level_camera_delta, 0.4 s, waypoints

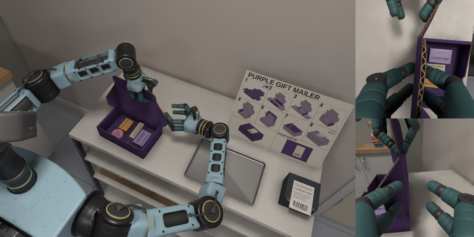R 5 869 684, -82 17 55, 56 0 83, 34, tips 19 -24 130, 19 26 131, -19 26 131, -19 -26 131. L -103 818 720, 21 98 4, -42 13 -90, 0, tips 18 8 131, 19 -5 130, -19 -7 131, -19 5 130. Base. Camera 1029, 3 80 61, 100 -3 0

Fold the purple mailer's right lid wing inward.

R439500497499483500503t500497501i500500500m500500500r500500500 L500500501500499500500t500472482i500531476m500537471r500467474 B500500500
